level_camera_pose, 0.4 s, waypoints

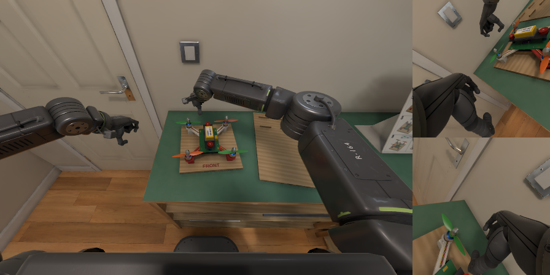R -45 406 506, 2 100 2, -38 -2 92, 29, tips 13 10 92, 13 67 92, 5 37 63, -8 34 55, -18 33 50. L -279 395 334, 0 100 -1, -30 -1 -96, 28, tips 13 -10 92, 13 -64 92, 5 -37 63, -8 -34 55, -18 -33 50. Base. Head 0 50. Camera 564, 0 77 64, 100 0 0
R489602377502600502462498592029t500500500i500500500m500500500r500500500l500500500 L430599333500600499470499404028t500500500i500500500m500500500r500500500l500500500 B500500500 E500500

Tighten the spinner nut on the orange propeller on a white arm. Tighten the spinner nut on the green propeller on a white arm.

R510602378500600501422500563020t500506499i501495499r500500499l501500499 L449600350500600500517500401019t500495498i500504500m500501500r500500501l500500501
